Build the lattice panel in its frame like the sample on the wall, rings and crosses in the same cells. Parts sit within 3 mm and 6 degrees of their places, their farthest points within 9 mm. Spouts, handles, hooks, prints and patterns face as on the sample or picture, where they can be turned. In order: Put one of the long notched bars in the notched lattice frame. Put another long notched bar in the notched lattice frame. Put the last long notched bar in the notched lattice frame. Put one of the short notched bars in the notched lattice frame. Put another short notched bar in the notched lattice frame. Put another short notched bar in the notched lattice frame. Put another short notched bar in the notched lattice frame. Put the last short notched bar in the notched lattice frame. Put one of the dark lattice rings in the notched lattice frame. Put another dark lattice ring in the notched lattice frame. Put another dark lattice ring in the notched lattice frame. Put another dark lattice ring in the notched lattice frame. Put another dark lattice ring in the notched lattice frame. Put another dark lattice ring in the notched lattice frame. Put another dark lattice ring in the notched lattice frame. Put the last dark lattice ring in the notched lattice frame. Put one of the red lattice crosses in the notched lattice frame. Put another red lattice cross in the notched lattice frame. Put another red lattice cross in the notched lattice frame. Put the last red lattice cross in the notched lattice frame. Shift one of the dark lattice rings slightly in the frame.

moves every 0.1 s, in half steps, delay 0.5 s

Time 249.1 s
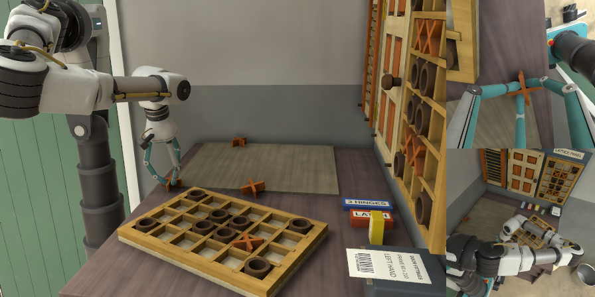C519 R459611499506597524443483580011t500494700i514508700m487507701e414525405

R503414469497498500500
R521408450497496500500i486495495m515493494
R540418432494492499500
R562442414493490501500e474462493
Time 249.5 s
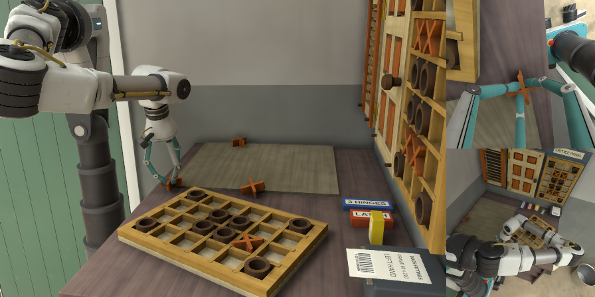C519 R459610499506597524442483580008t500494699i512506700m489505700e413525405

R576464406490488500500
R585482404488486502500
R586492406488486502500
R586496406488486502500
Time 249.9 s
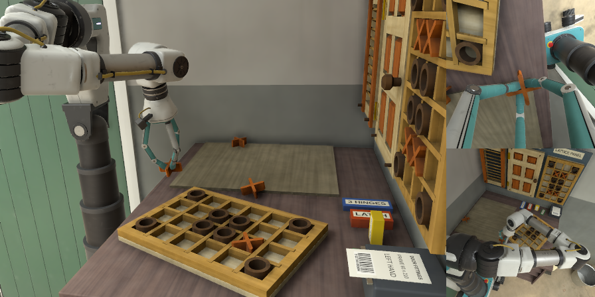C519 R460597493506597523442484580008t500494699i512506700m489505700e408518403

R587498404487486500500
R587498404487484500500
R587498404487484500500t500507497i485496495
R587498404488484502500
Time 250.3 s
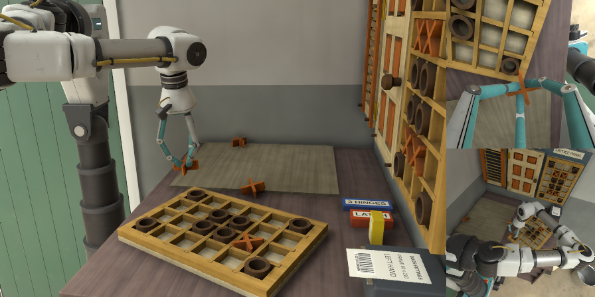C519 R474590474503598518435488575008t500494699i512506700m489505700e406514402

R587498404488486502500
R586504406488488502500
R583512408490488500500
R571534420492490499500
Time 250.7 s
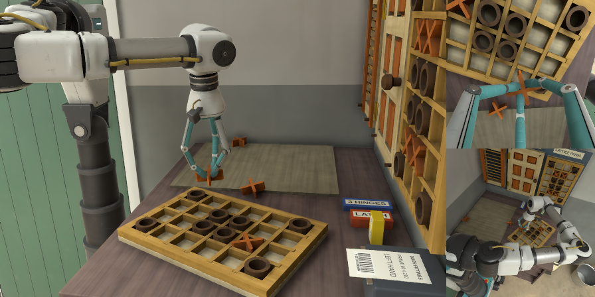C519 R490590456501599512429492570008t500494699i512506700m489505700e412514403

R558552435492492499500e545514521
R536560461e527514514
R518550481
R503530495
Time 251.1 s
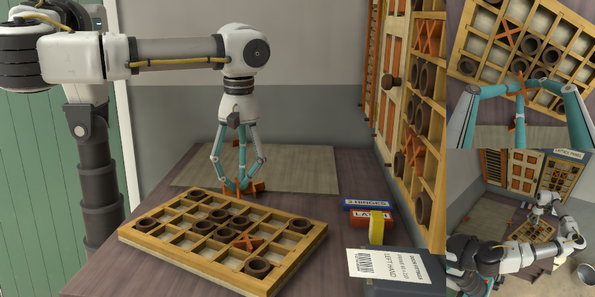C519 R504590440498600507423495564008t500495698i512507700m489505700e421515406

hold
hold
R498498504
hold
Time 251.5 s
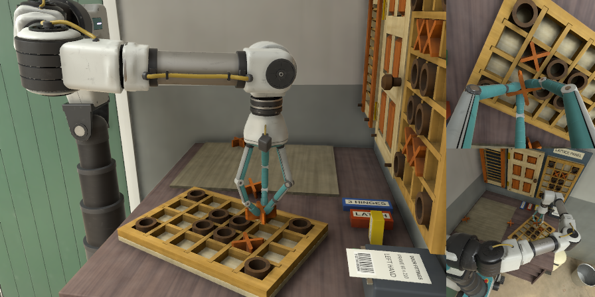C519 R516600427497600502420496560008t500495698i512507700m489505700e429517409

R498498504500498500500
R498500504501494502500
R498504504504492505500
R500510503
R500512503
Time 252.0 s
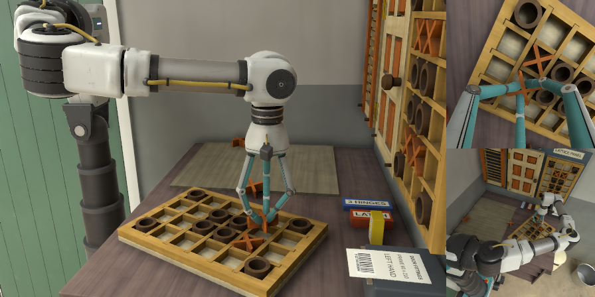C519 R516603426498600502420497560008t500495698i512507700m489505700e430518410

R500510503
R498506504
R498506504t500506498m516493494
R497506503
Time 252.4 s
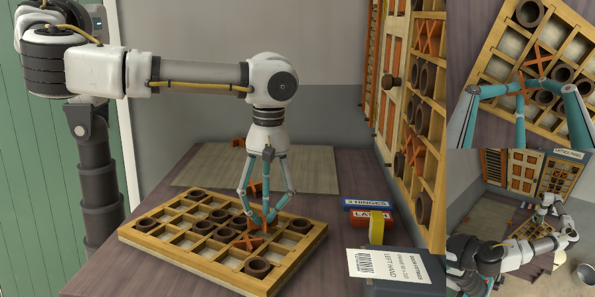C519 R516603426496600503418495557008t500495698i512507700m489505700e431519410

hold
hold
hold
R498500501t499508497i482494493m520491491
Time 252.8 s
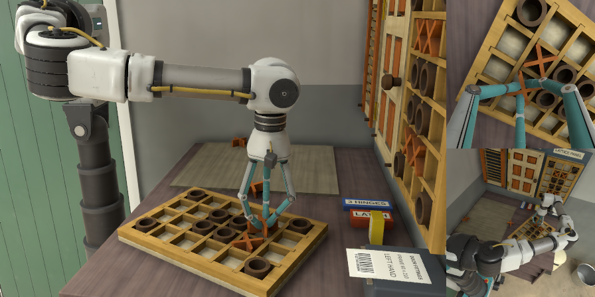C519 R516606426496600503418495557008t500495698i512507700m489505700e431520411

R498504501t499514494i474490489m527487487
R498508501t499515494i473490489m529487487
R498510501i473490489m529487487
R498512501m528487487
R497512503
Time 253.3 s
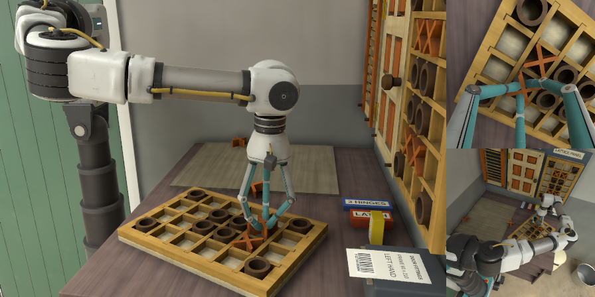C519 R516607426496600503418495557008t500495698i512506700m489505700e431520411

R497512503
R497512503
R498512501
R498512501
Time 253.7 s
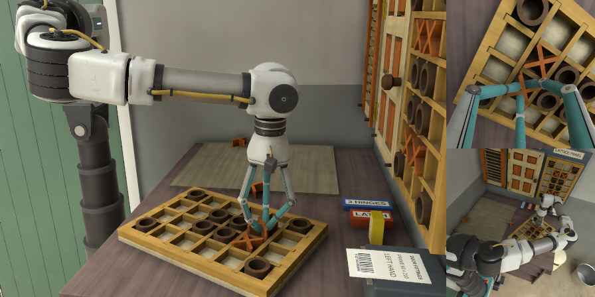C519 R516608426496600503418495557007t500496698i511507699m489505700e432521411

R498516501
R498498501
hold
hold
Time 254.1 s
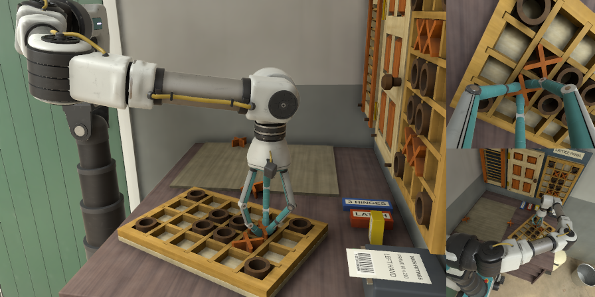C519 R516610426496600504418495557007t500495698i511507699m489505700e432522411

hold
hold
hold
R497498503t499508497i484493494m518492493
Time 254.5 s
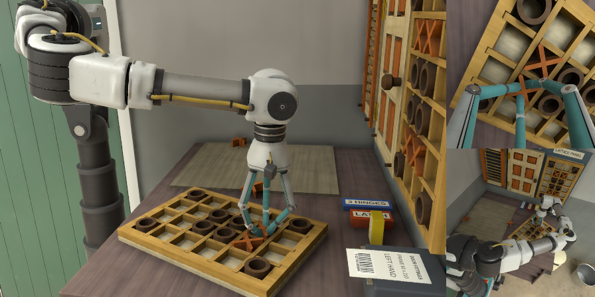C519 R516610426496600504418495557007t500496698i511507699m489505699e432522411

Rt500501499i497499499m503499499
Rt500499500i501500500m499500500
Rt500499500i501501500m499501500
hold
R501494502t500499500i500501500m500501500
R501484502t500492500i505503500m496503500
R501472502t500487501i506504500m495504500
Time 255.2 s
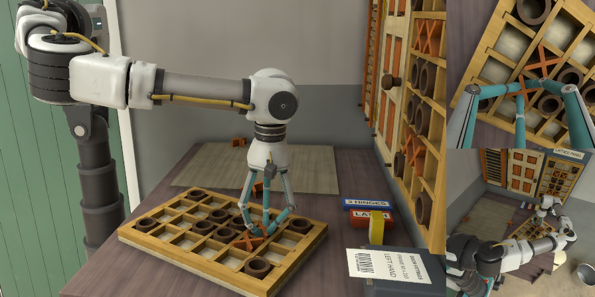C519 R516610426496600504418495557010t500494698i512507699m488506700e432522411

R498454507t500492501i504502500m497503500
R496436521503500497500t500492501i505503500m495503500
R494428543505500496500t500494501i503502500m497502500
R490436574507502492500i502501500
R488454600510502490500t500498500
R486474614513502487500
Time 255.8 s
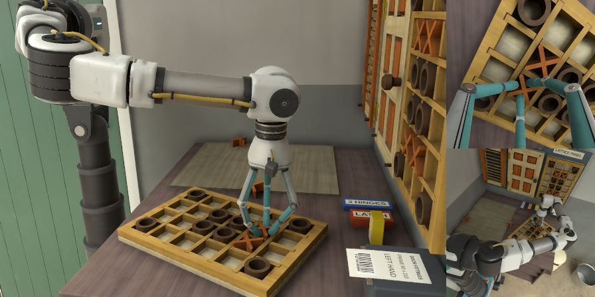C519 R516609426496600503418495557022t500486698i517510700m484509700e432521411

R484488621516502487500
R482496622517504486500
R485498622517504486500
R485502622516504485500e494510499
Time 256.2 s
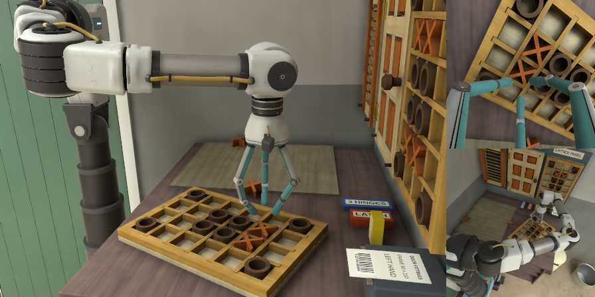C519 R516599430498600505418495557034t500478700i521512700m480512700e430518410

R487512618516502487500
R491524604512502490500
R496534585509502492500
R501538556
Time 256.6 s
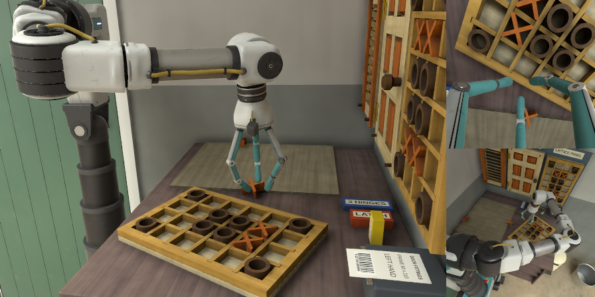C519 R514595453507599514419498558035t500477699i521512700m479512700e428519409

R502532532503500497500
hold
R498506504502500499500
hold
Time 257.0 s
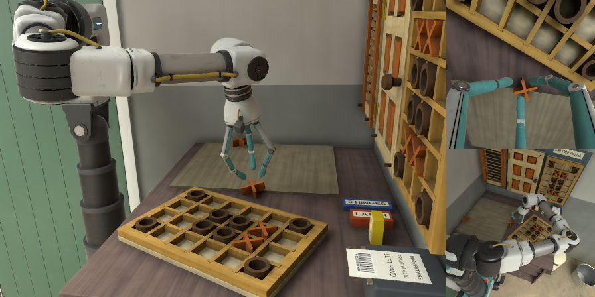C519 R513597474515596522420499560035t500477699i521512700m479512700e428521409

hold
hold
R502510506499500498500
R503522510500502497500
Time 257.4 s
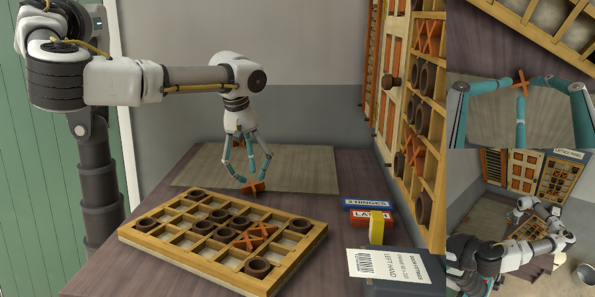C519 R514603482517596524420499560035t500477699i521512700m479512700e431525411

R504532512499502496500
R504534512
R505530509500502497500
R503524510t500502500i498498500m503498500
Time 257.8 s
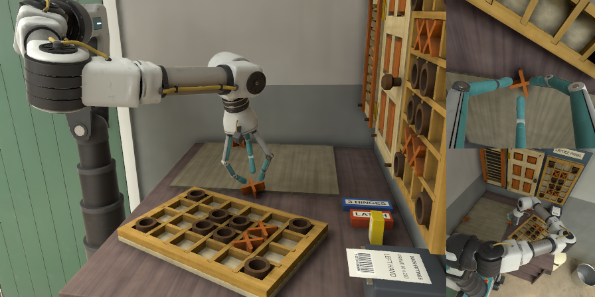C519 R514603482517595525420499560035t500477699i521512700m479512700e430525411

R499514508t500505500i496497500m505497500
R496504508t500501500i499499500m501499500
R495498507t500505499i494497498m506497498
Rt500501500i498499500m501500500
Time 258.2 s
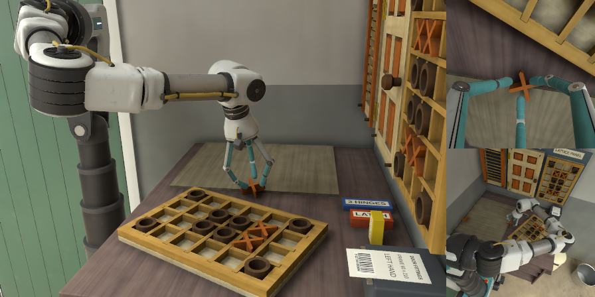C519 R515608483519595524421501561035t500477699i521512700m479512700e431527412

Rt500503499i495498499m505497499
Rt500500501i500500501m500500501
Rt500503500i497498500m504498500
Rt500503501i497498501
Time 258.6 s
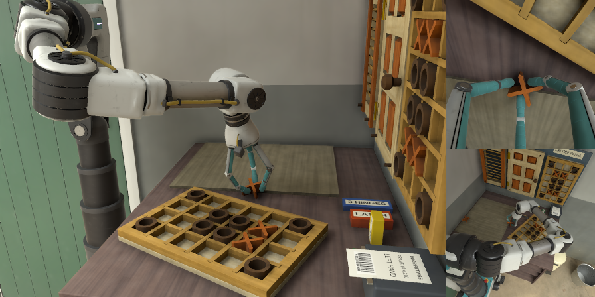C519 R515611484520595525421501561028t500480699i518510700m483510700e431529413

Rt500505500i496498500m504498500
Rt500504500i499500500m505498500
Rt500505500m501500500
Rt500505500
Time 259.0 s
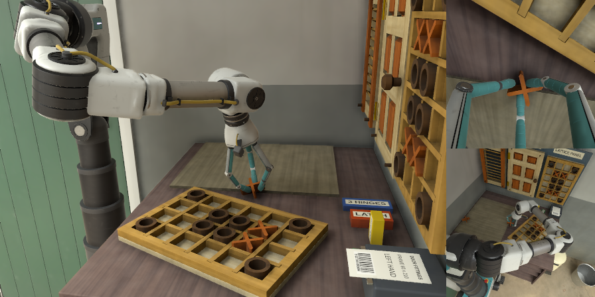C519 R515611485520595525421501561021t500483699i515509699m486508699e431529413

Rt500505500
Rt500505500
Rt500505500
Rt500502499i496498498m505498498
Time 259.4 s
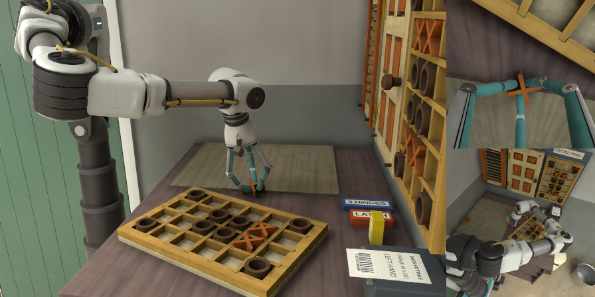C519 R515611485520595525421501561015t500488699i514507700m487507700e431529413

Rt500505497i490495496m511494496
R498496501t500508496i486492495m515491494
R496484498i487493496m513492495
R492468493i488494496
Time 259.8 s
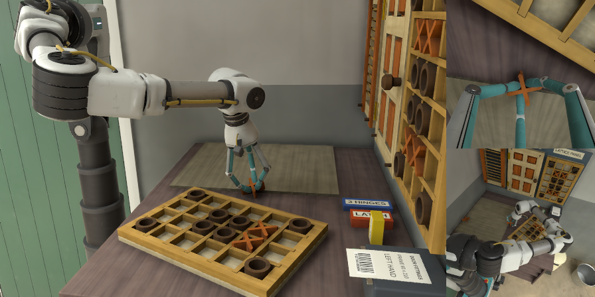C519 R515611485520595525421501561012t500493699i514508700m487507700e431529413

R484444487m513493495
R478426479498498501500
R466416463495498504500
R453416451491498508500
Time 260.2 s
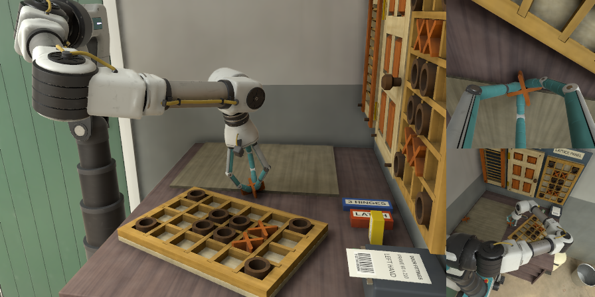C519 R515611485520595525421501561009t500495699i512507699m488507699e431529413

R436432436489500512500
R428450427487500513500
R422470419486498514500
R419484419484498515500
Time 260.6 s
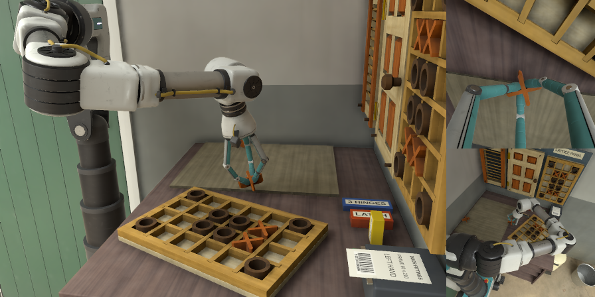C519 R513603482520595524421501561008t500495699i512506699m488506699e428525410

R418494417484498515500
R419500419485498517500
R419508419485498517500
R422520422486498514500
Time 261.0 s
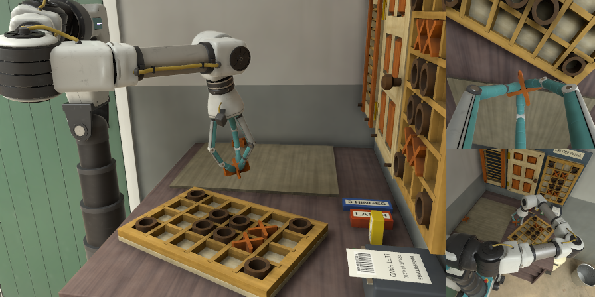C519 R503591471515597519421500561008t500495699i512506699m488506699e420518406

R433538436489500512500
R448552452491500508500
R470554473
R487546487497500503500
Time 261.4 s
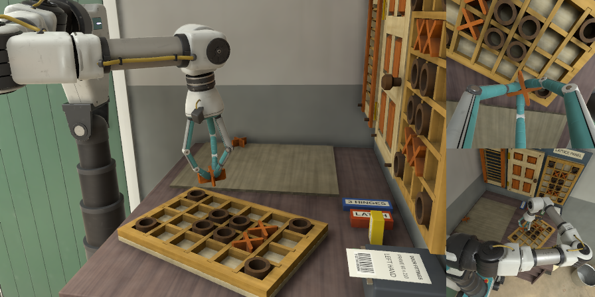C519 R488590455506599510420499560008t500495699i512506699m488506699e408514402

R494528499
hold
hold
Rt500507497i488495496m513492495
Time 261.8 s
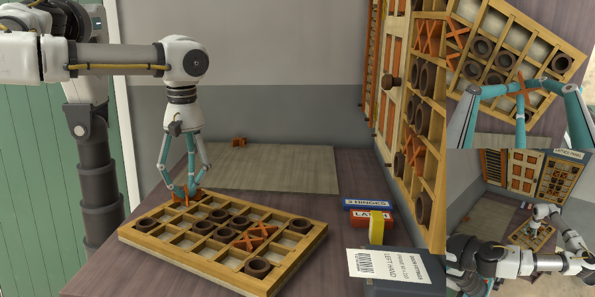C519 R475596442499600503420497560008t500495699i512506699m488506699e398512400

hold
R500498503
R498502501499500498500
R498506501500500497500
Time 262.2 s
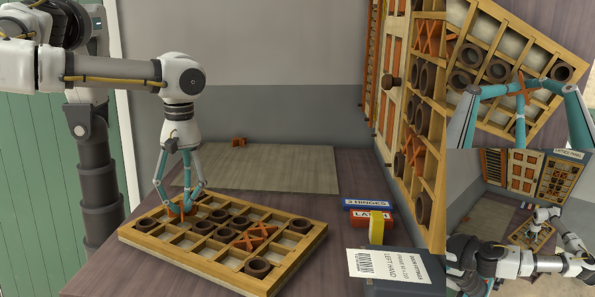C519 R473602440497600502420497560008t500495699i512506699m488506699e397513400

R498510501
R498512501
R500512503
R498510504
